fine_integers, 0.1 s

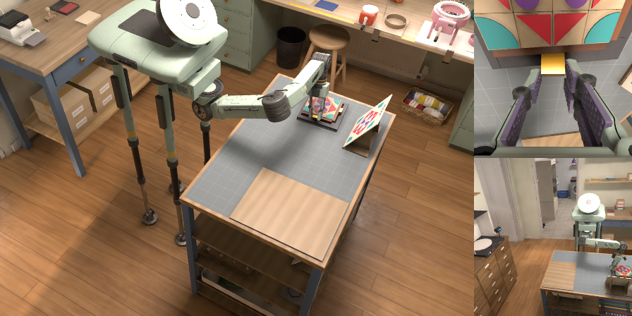R 619 276 62, 17 -28 -95, 98 11 14, 30. Base. Camera 1055 -1203 1455, -32 57 -75, 86 51 2
61850,27571,6233,19077,20799,-1282,2995,0,0,0

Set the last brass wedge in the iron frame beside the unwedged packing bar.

61737,28059,6433,19869,21821,167,2685,0,1,0
